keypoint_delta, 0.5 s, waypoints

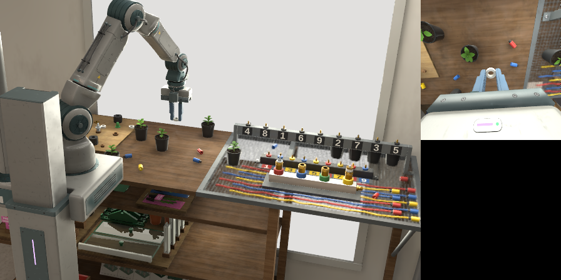R -110 800 2039, 0 100 0, 97 -1 -24, 22. Base. Camera 962, 1 40 92, 100 -3 0

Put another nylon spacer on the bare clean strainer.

R675501395505500499495499501 B500500500
